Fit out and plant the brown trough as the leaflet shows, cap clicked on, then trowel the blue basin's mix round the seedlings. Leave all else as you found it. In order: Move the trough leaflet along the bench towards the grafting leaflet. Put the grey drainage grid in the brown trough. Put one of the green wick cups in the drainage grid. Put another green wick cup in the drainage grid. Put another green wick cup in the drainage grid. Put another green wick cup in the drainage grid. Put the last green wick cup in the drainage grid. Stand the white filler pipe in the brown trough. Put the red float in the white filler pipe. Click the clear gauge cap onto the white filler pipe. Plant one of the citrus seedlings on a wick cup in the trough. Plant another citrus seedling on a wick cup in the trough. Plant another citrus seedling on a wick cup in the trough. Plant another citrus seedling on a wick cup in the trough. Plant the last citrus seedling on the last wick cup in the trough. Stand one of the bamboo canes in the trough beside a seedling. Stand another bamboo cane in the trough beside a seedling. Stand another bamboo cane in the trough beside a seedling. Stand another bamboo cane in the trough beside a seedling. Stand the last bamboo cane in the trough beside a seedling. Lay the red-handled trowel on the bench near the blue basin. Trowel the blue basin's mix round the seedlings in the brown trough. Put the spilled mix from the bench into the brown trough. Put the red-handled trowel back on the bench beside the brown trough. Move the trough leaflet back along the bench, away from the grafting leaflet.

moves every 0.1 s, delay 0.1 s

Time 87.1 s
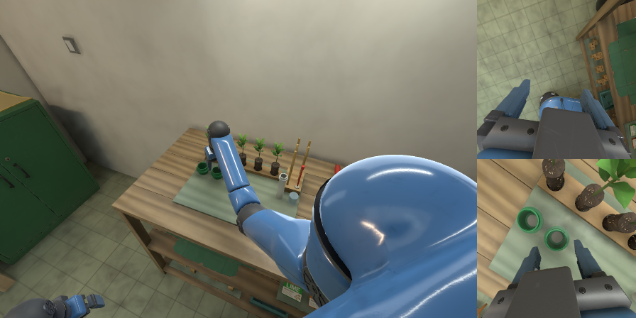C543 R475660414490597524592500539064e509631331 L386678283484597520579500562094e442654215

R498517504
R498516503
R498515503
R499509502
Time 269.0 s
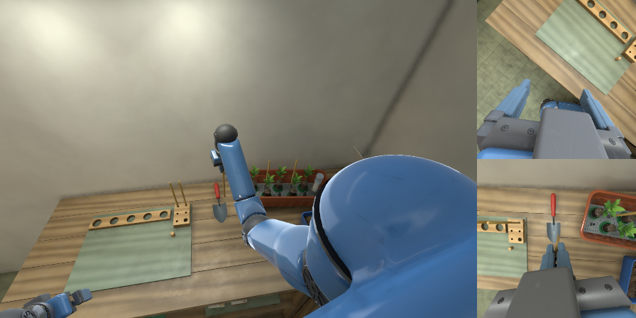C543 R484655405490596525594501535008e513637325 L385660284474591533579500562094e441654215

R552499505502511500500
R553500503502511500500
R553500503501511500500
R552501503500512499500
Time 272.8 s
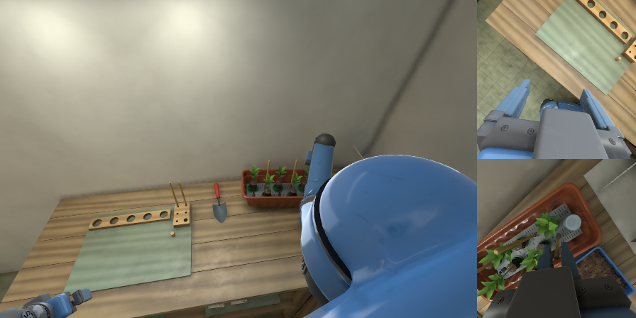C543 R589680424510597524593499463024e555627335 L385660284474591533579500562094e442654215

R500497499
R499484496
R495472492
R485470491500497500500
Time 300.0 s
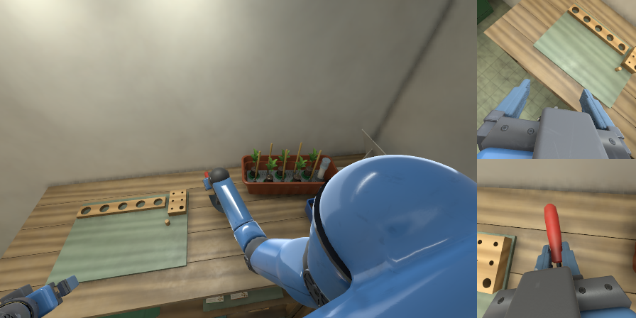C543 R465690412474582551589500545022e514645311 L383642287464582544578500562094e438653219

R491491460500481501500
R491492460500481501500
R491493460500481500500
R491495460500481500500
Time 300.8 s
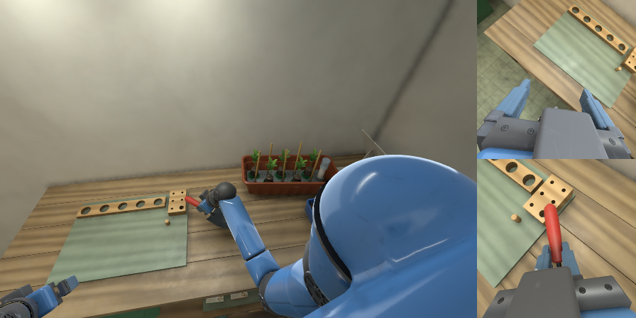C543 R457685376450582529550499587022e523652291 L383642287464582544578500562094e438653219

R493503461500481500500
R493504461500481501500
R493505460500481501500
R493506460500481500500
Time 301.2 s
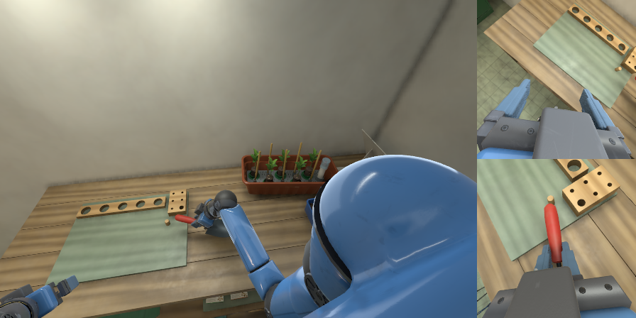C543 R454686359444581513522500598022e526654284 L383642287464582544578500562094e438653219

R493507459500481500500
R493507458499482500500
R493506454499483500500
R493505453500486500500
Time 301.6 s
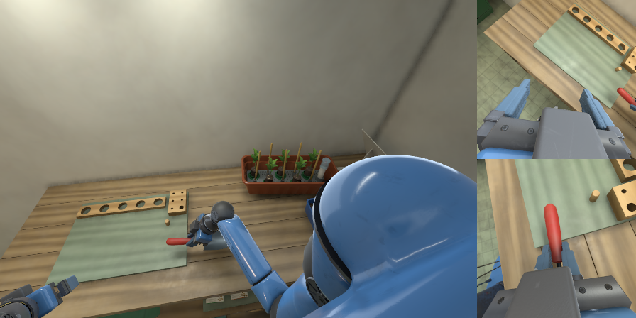C543 R451689340442582496494500600022e529654278 L383642287464582544578500562094e438653219

R496502470500492500500
hold
hold
R500500502
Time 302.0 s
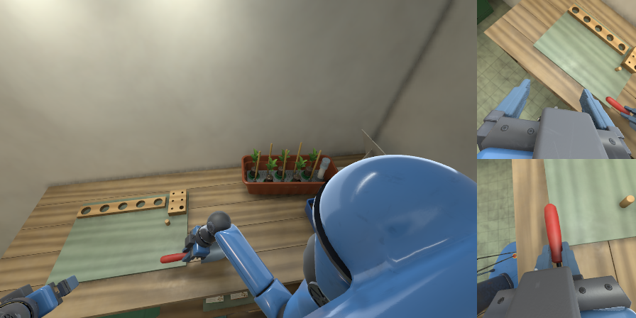C543 R449690330443582490483500599022e532654274 L383642287464582545578500562094e438653219

hold
hold
B500500498
B500500492
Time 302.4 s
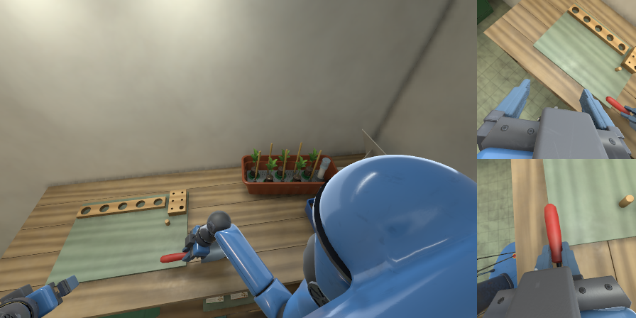C543 R449690330443582490483500599022e532654274 L384642287464582544578500562094e438653219

B500499483
B500499473
B500499465
B499499457
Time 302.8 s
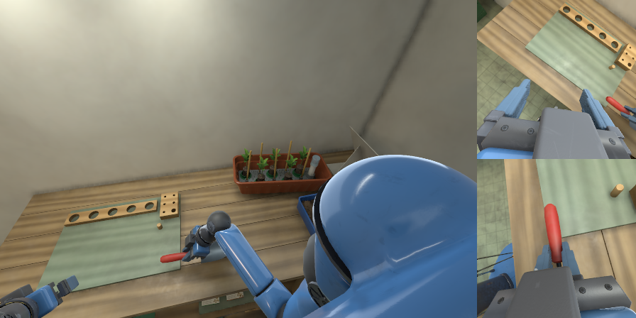C543 R449690330443582490483500599022e532654274 L384642287464582545578500562094e438653218

B499498449
L501499499 B500498443
B500498437
B499498431
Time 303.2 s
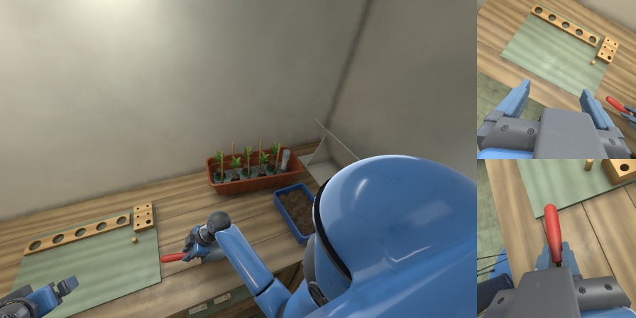C543 R449690330443582490483500599022e531654275 L384642287464582545578500562094e438653218

B499498428
B499498424
B499498422
B499498421
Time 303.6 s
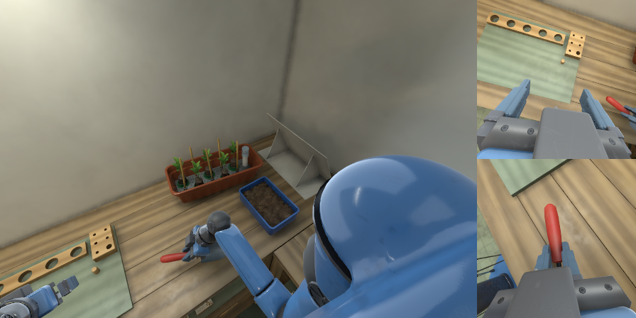C543 R449690330443582490483500599022e531654275 L384642287464582544578500562094e438653217

B500498421
B500498423
B499498424
B499498427
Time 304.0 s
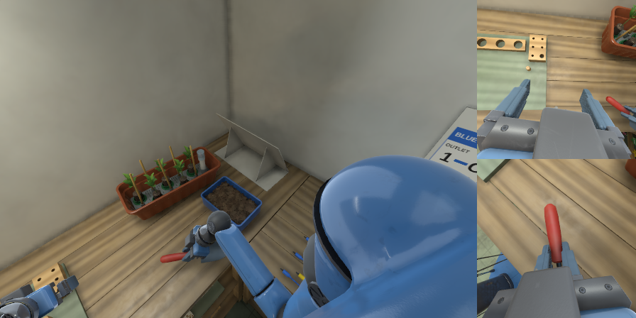C543 R449690330443582490483500599022e531654275 L384642287464582544578500562094e438653217

B500498432
B500498437
B499498443
B499498449
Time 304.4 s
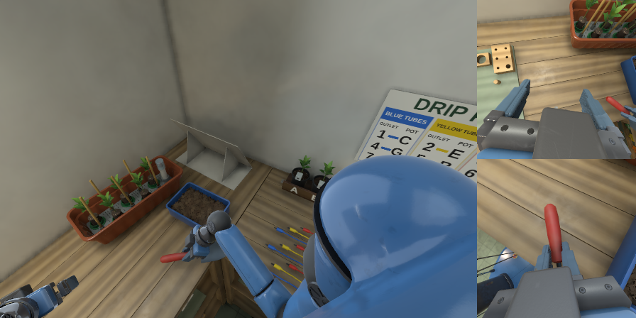C543 R449690330443582490483500599022e531654274 L384642287464582544578500562094e438653218

B500499457
B500499465
B500499474
B500499483
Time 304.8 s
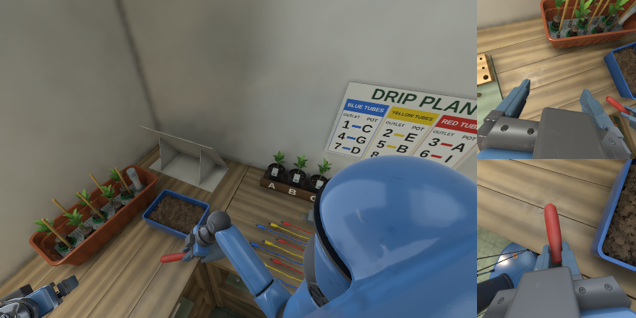C543 R449690330443582490483500599022e532654274 L384642287464582544578500562094e438653218

B500500492
hold
hold
hold
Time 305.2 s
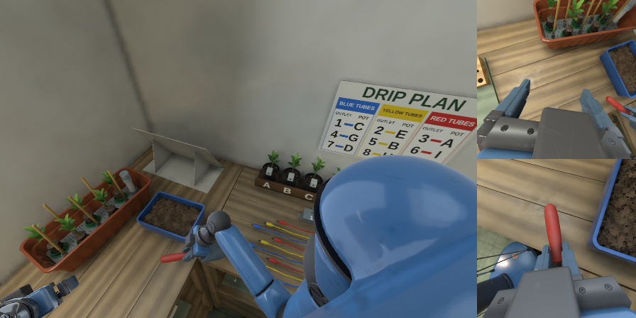C543 R449690330443582490483500599022e532654274 L384642287464582544578500562094e438653219

hold
hold
R487490490500493500500
R473481480500486500500
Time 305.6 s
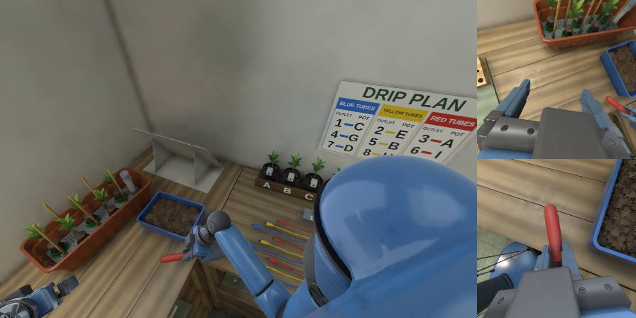C543 R449690329443582489482500598022e532654274 L384642287464582544578500562094e438653219

R472480479500482500500
R476482482500481500500
R479485485499481500500
R480488486499481500500
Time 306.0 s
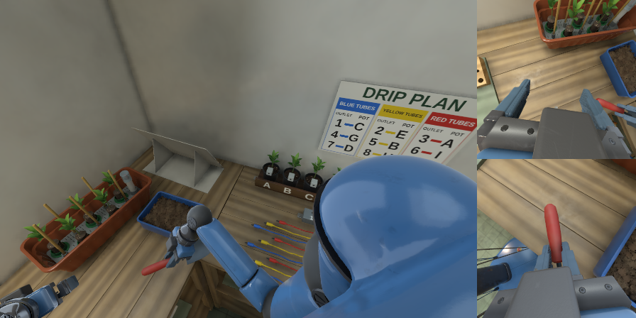C543 R437682321449582475456500590022e525654281 L384642287464582544578500562094e438653219

R481491487500481500500
R481495488500481500500
R479499485499482500500
R476502481499482499500
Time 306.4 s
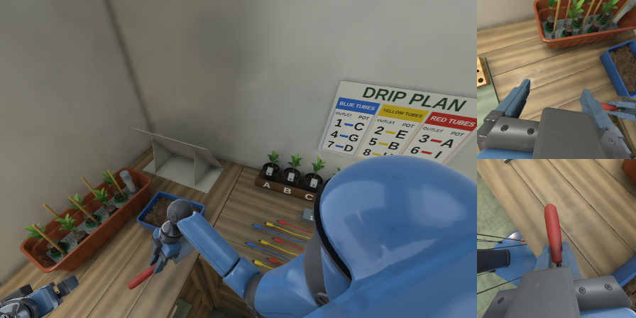C543 R428679315458582460431500573022e514651289 L384642287464582544578500562094e438653219

R472507475500482500500
R469512468501482501500
R468518464500484501500
R469523464500486501500
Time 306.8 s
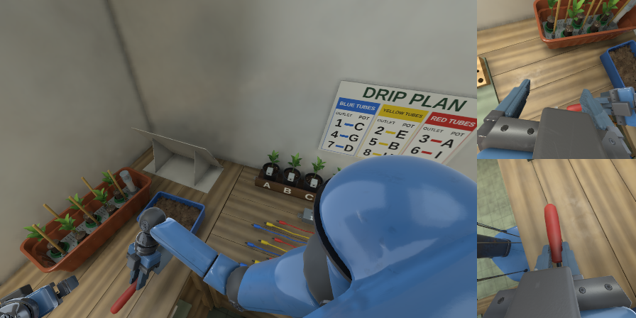C543 R415684302471582450414501551022e502647292 L384642287464582544578500562094e438653219

R472530468500489501500
R476533473501492501500
R486529485501495500500
R496522496
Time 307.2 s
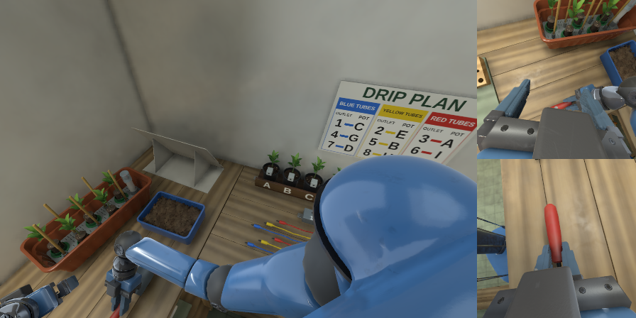C543 R403697289480582446407500536022e490642292 L384642287464582544578500562094e438653219

R500518500
R501516501
R501509501
hold
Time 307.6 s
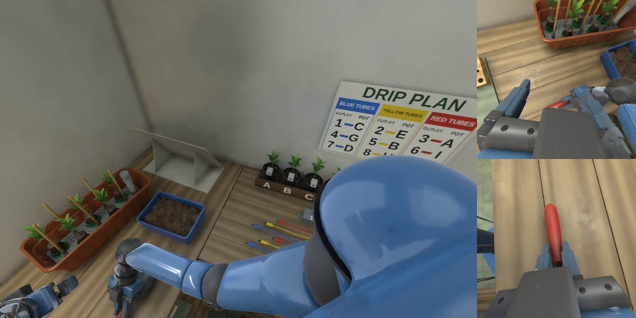C543 R403705289480582446406501535022e487641292 L384642287464582544578500562094e438653219

hold
hold
R500499500500500500524 L504515498502507501460
R500497501 L508529496503514502460
R503486508 L509528495504516503460
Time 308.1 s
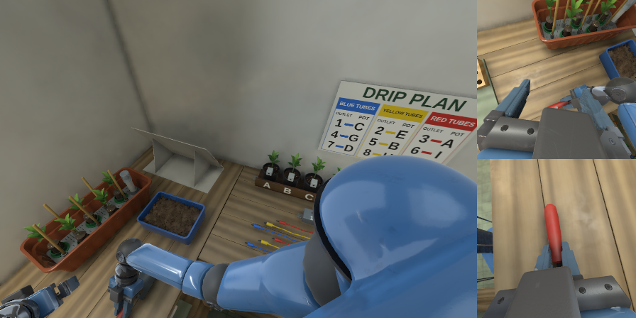C543 R403705289480582447407500536022e488641292 L384645287466581547581500559094e440654216

R506475515 L508522497505517503460
R508470519 L507521498505518502468
R508470520499501500500 L506521499505517502500
R509470522500504500500 L506521499505517502500
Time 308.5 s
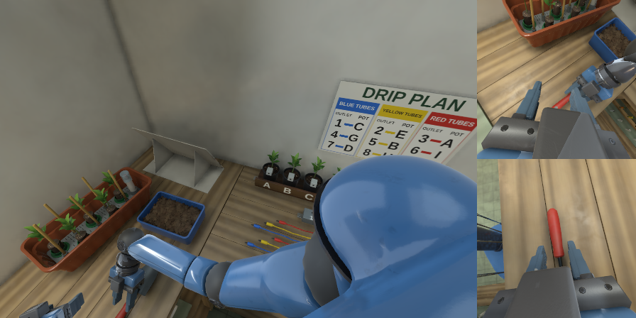C543 R405696295480582447407500536046e489642294 L387656286477577560593500536047e450654205

R510470523501507500500 L507520498505518501500
R511474520501512499500 L507519498505518500500
R511480517501516498500 L506519498504517500500
R510485516502518498500 L507521497504517500500
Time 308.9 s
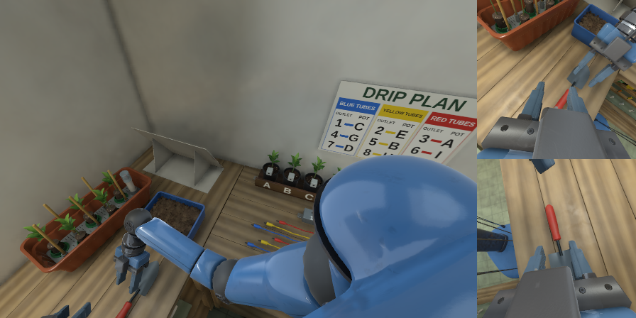C543 R409683304474583450412500547046e494644295 L390665285494571570600500509044e455654202

R509488517502518498500 L508522497504518499500
R508489516501517498500 L509524496504518499500
R508490516501517498478 L511527493505517499500
R508491517502518498500 L514535490505515499500
